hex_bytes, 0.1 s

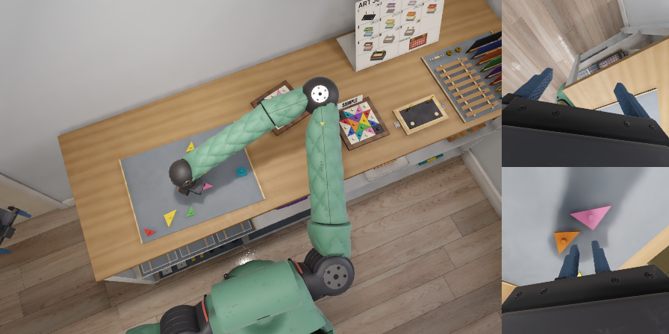R -231 1363 375, 0 100 0, 92 0 -38, 24. L -752 1177 182, 0 100 0, 34 0 94, 110. Camera 2222, -1 95 32, 100 1 0

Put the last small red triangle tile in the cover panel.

6F37897F68038027CDC89800802800800800801000
